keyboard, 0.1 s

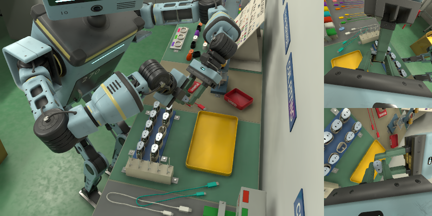R 72 709 827, 46 78 43, 59 -63 51, 22. L 84 712 833, -58 65 -49, -64 1 77, 40. Base. Camera 1720, 0 67 74, 100 0 0

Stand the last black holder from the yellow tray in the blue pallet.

R> x6 L> z13
